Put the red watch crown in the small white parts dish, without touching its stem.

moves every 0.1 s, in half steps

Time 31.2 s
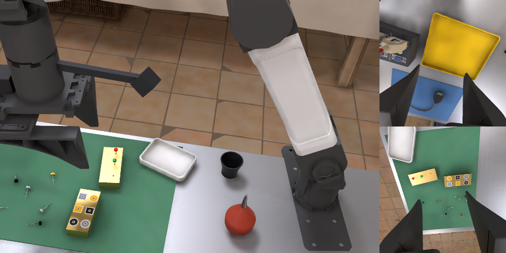C545 R477626363502600499505499400075 L483627214501600500504500400075

R500500500500500500494
R504502505501502502500
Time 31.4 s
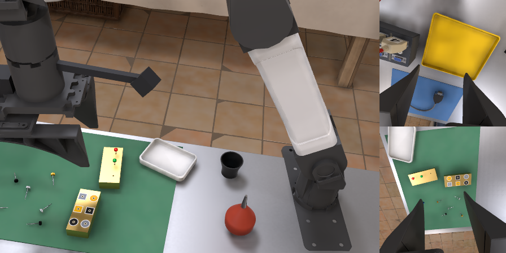C545 R477626363502600499504499400069 L483627215501600500504500400075

R510504513500504504474
R524512529501508513500
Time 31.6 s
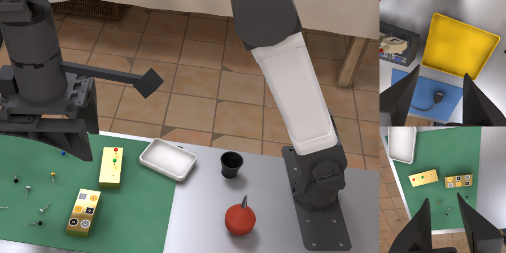C545 R478627364501600500503499400043 L483627215501600500504500400075

R536522550502516523470
R542534562503522531500
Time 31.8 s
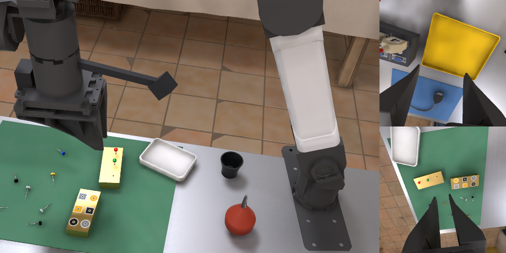C545 R480628367496600500500500400021 L483627214501600500504500400075

R540544568503526536493
R530552557502522532500
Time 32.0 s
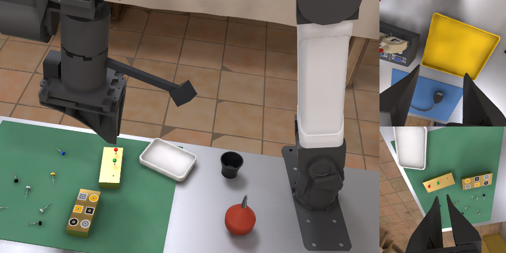C545 R484633374483599502491501400014 L483627215501600500504500400075

R516558541502518523500
R506552523500512515500
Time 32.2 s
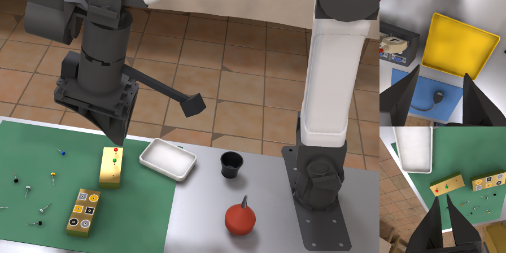C545 R485638377477597504486500401014 L483627215501600500504500400075

R500538513
R498520505
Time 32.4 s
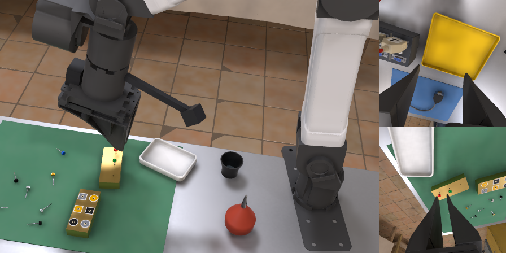C545 R485641378475597504484500401014 L483627214501600500504500400075

hold
hold
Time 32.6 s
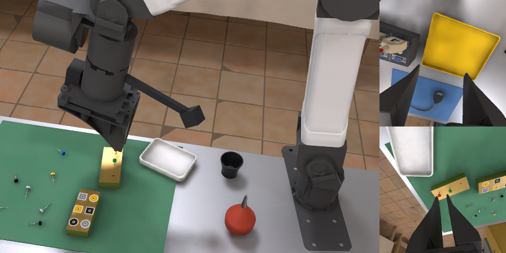C545 R485641378475597504484500401014 L483627215501600500504500400075

hold
R500506504
R497512508
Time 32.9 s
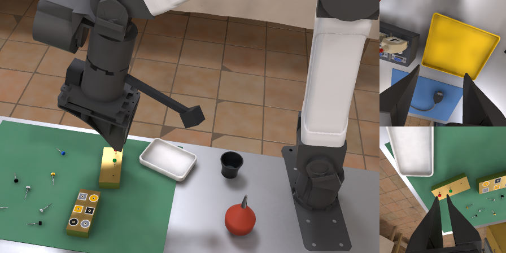C545 R485641379475597504484500401014 L483627214501600500504500400075

R493522510500500500500
R491528509
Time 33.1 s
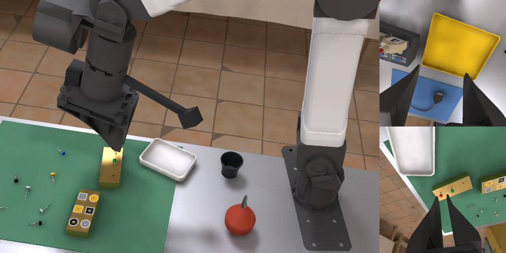C545 R484643380474597504484500401014 L483627215501600500504500400075

R492528506
R495522504
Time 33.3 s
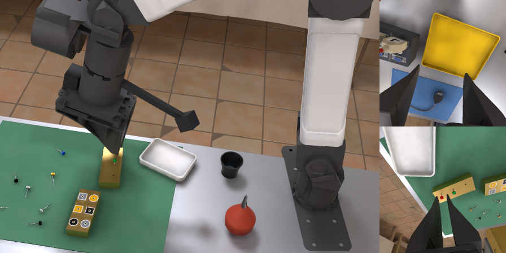C545 R483645380474597504484500401014 L483627215501600500504500400075

R498514501
hold
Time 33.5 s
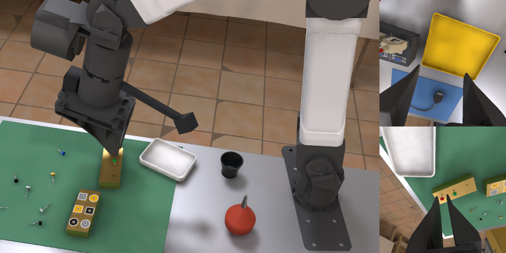C545 R483646380474597504484500401014 L483627215501600500504500400075

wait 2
R501504502
R501502502502500499500
hold
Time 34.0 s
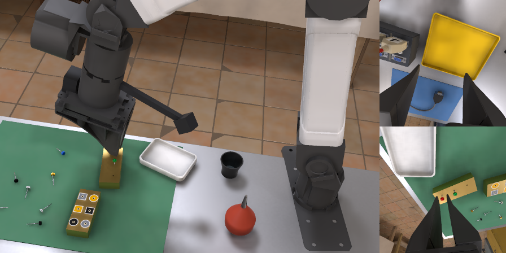C545 R483646380474596505484501401014 L483627215501600500504500400075

hold
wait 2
R500502500500500500493
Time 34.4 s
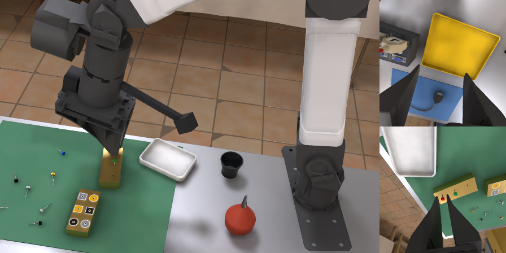C545 R483646380474596505484501401014 L483627215501600500504500400075

hold
hold
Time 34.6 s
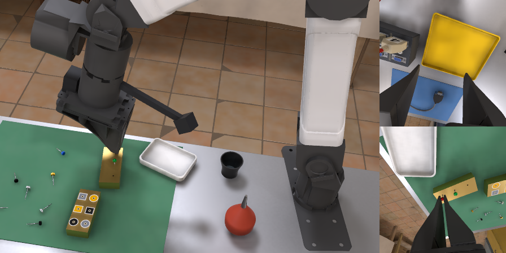C545 R483646380474596505484501401005 L483627215501600500504500400075

R500502500500500500497
hold
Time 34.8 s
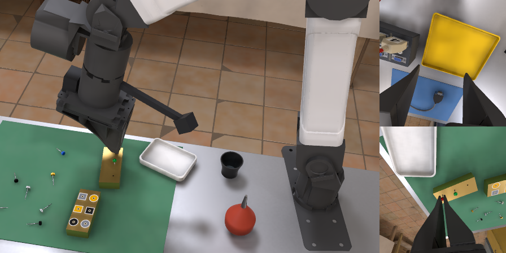C545 R483646380474596505484501401004 L483627215501600500504500400075

hold
R500500500500500500509
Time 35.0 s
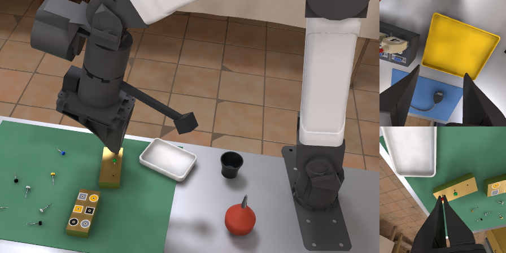C545 R483646380474596505484501401004 L483627215501600500504500400075

R499492503
R499482503
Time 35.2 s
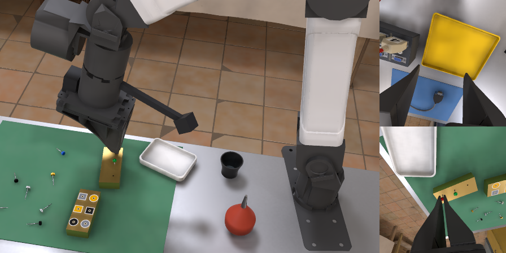C545 R483646381474596505484501401005 L483627215501600500504500400075

R498472501
R499464498
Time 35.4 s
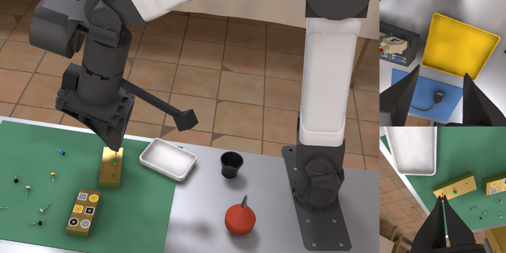C545 R483644381475597505484501401005 L483627214501600500504500400075

R499464498
R498468501
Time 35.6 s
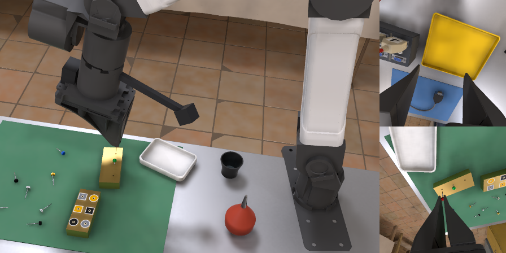C545 R483641380475597505485501401005 L483627215501600500504500400075

R498480501
hold
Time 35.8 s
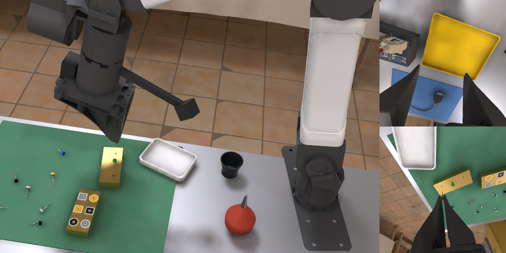C545 R483640380475597505484501401005 L483627214501600500504500400075

hold
hold
R504490500
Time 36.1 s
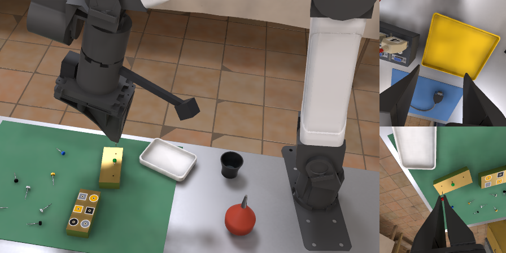C545 R483640380475597505484501401005 L483627215501600500504500400075

R513486500499500498500
R528488498498502490500
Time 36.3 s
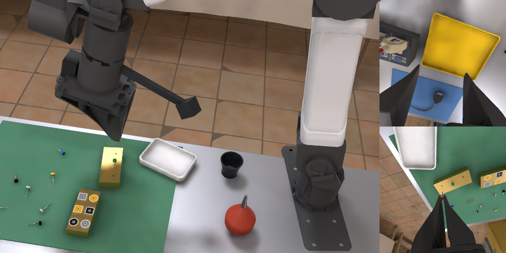C545 R484639380475597505484501401005 L483627215501600500504500400075

R545492497495502480500
R554494497494504472500
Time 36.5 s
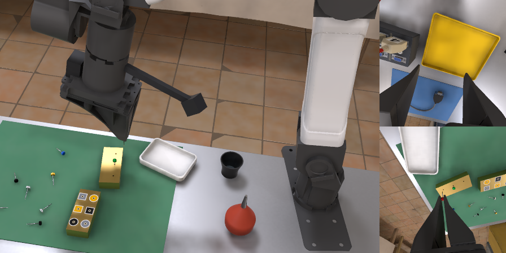C545 R486638380478598504484501401005 L483627215501600500504500400075

R556496498494504468500
R556502497492506462500
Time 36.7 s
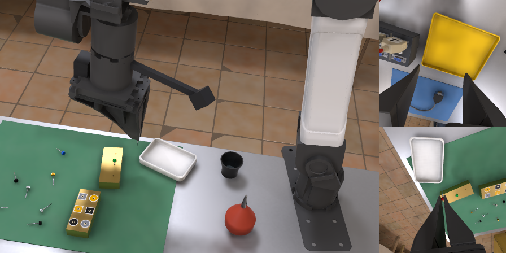C545 R492638380489599502483501401005 L483627214501600500504500400075

R557508496491506460500
R556514498493506459500
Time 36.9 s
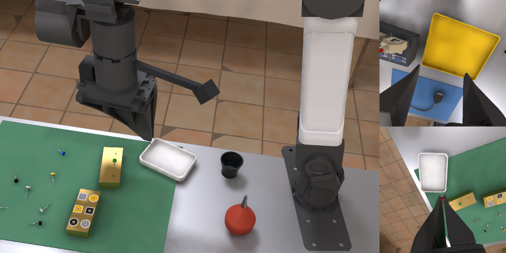C545 R497638380501600500481500402005 L483627214501600500504500400075

R554520497492504462500
R545522497494504468500
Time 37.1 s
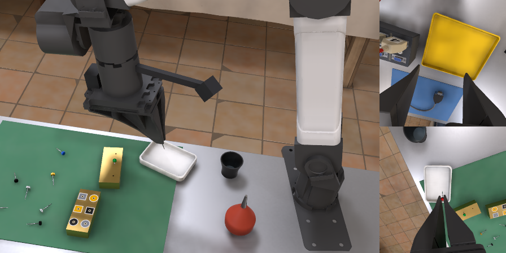C545 R502640379513599497480500402005 L483627214501600500504500400075

R537522499496504476500
R526518499497504484500
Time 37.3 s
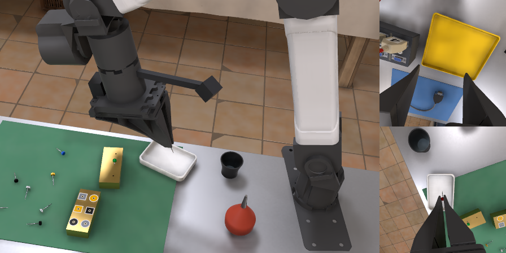C545 R505642379521598496479500402005 L483627215501600500504500400075

R520514500
hold
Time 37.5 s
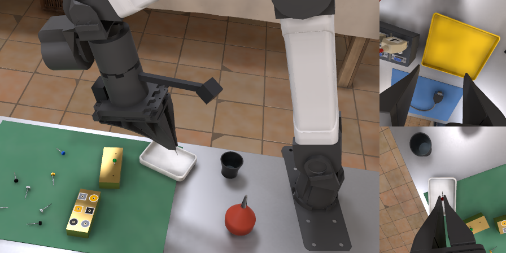C545 R507643379523597495478500402005 L483627214501600500504500400075

R509506500499500494500
R504506500
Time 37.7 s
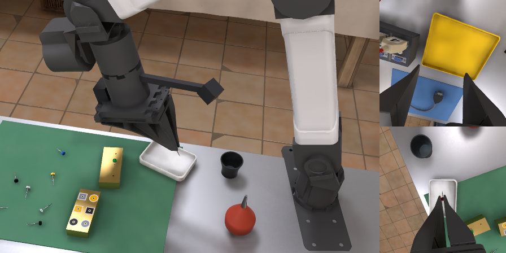C545 R507643379524597495479500402005 L483627215501600500504500400075

hold
hold
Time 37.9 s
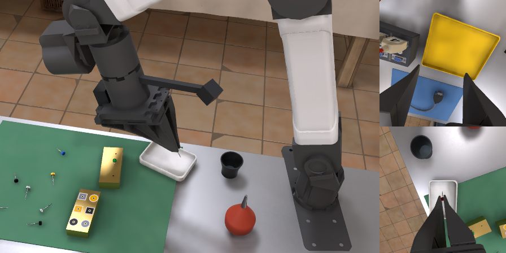C545 R508644379525597495479500402005 L483627215501600500504500400075

R504514505
R505526506
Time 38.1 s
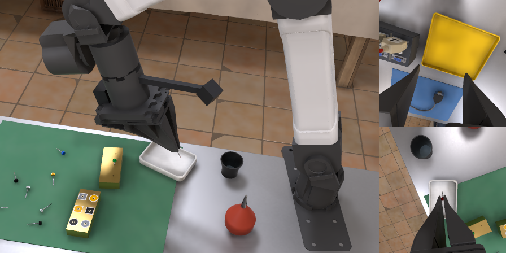C545 R508644379525597495478500402005 L483627214501600500504500400075

R502530505
R497524503
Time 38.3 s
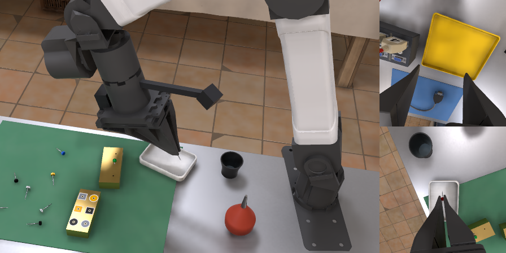C545 R508647380525597494478500402005 L483627214501600500504500400075

R489518505500500500500
R485514507
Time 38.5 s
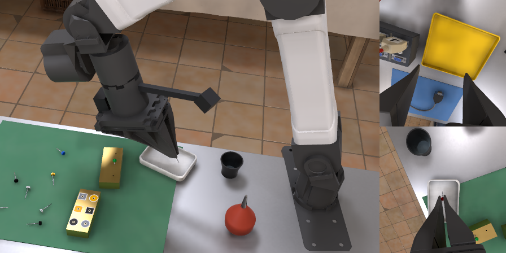C545 R507648380525597494478500402005 L483627215501600500504500400075

R482512508
R481510506
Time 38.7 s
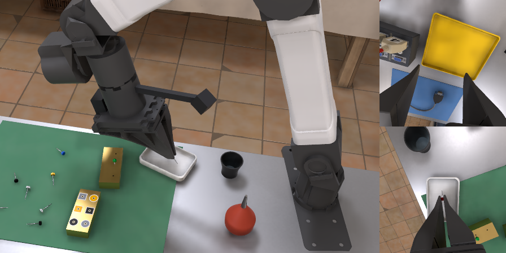C545 R506649380525597494478500402005 L483627214501600500504500400075

R483510506
R487508506
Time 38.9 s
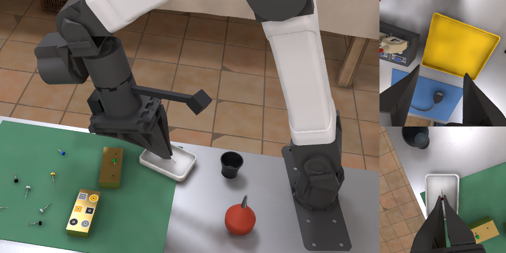C545 R505650380526597494478500402005 L483627215501600500504500400075

R491506504
hold
